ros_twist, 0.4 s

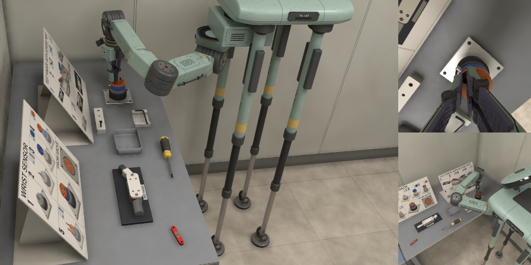R 594 -91 101, 0 0 -100, -78 -62 0, 5. Base. Camera 815 1570 1075, -28 -76 -59, -96 27 11

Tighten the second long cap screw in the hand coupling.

twist: {linear: {x: 0.000, y: -0.005, z: 0.000}, angular: {x: 0.00, y: 0.00, z: -2.20}}
gripper: {position: 0.006}
cmd_vel: {linear: {x: 0.000, y: 0.000}, angular: {z: 0.000}}
